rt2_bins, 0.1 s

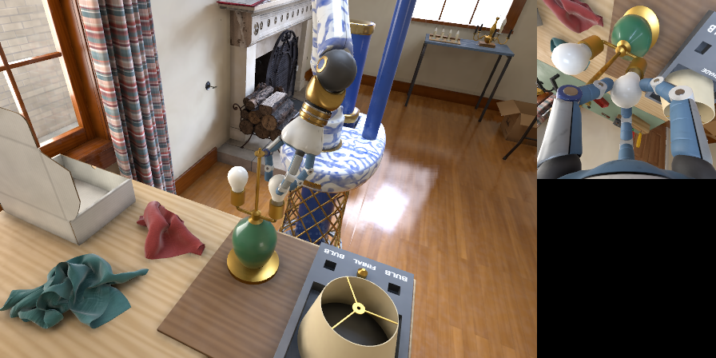R 498 25 294, 29 -24 -93, 20 96 -18, 41, tips 0 -29 146, 25 15 146, -24 14 146. Base. Camera 1039 202 704, -76 -29 -58, -40 91 7

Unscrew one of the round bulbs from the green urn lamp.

0 128 128 128 128 128 128 207 128 127 129 130 129 129 126 129 129 128 128 128
